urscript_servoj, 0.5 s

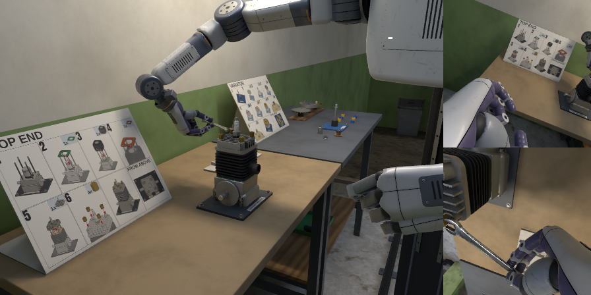R joints 80 64 -119 62 105 -100 -8, 306 -548 204, -99 1 -12, 12 8 -99, 0, tips 15 39 124, 24 54 125, 6 54 124, -10 43 56, -22 42 51. L joints 2 30 2 110 89 -82 5, 411 161 251, -41 -71 -57, -86 50 0, 17, tips 17 -24 107, 17 -70 108, 6 -44 74, -10 -40 66, -22 -39 60. Torso joints 902. Base. Camera 839 453 469, -48 -83 -29, -86 50 0
servoj([1.3881, 1.1219, -2.0856, 1.0766, 1.8267, -1.7521, -0.1410]) # right
rq_move(254) # right
set_thumb([0.015, 0.039, 0.124]) # right
set_index([0.024, 0.054, 0.125]) # right
set_middle([0.006, 0.054, 0.124]) # right
set_ring([-0.010, 0.043, 0.056]) # right
set_little([-0.022, 0.042, 0.051]) # right
servoj([0.0370, 0.5166, 0.0340, 1.9126, 1.5458, -1.4318, 0.0828]) # left
rq_move(209) # left
set_thumb([0.017, -0.024, 0.107]) # left
set_index([0.017, -0.070, 0.108]) # left
set_middle([0.006, -0.044, 0.074]) # left
set_ring([-0.010, -0.040, 0.066]) # left
set_little([-0.022, -0.039, 0.060]) # left
set_torso([0.902])
set_base([0.000, 0.000, 0.0000])

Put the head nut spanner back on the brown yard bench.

servoj([1.4484, 1.0368, -2.1291, 0.8657, 1.8272, -1.8333, -0.3007]) # right
rq_move(255) # right
set_thumb([0.016, 0.047, 0.122]) # right
set_index([0.022, 0.048, 0.122]) # right
set_middle([0.006, 0.051, 0.123]) # right
set_ring([-0.011, 0.042, 0.056]) # right
set_little([-0.021, 0.041, 0.051]) # right
servoj([0.0382, 0.5175, 0.0353, 1.9103, 1.5483, -1.4332, 0.0820]) # left
set_thumb([0.017, -0.024, 0.106]) # left
set_middle([0.006, -0.043, 0.073]) # left
set_little([-0.021, -0.039, 0.060]) # left
set_base([0.000, 0.000, -0.0001])
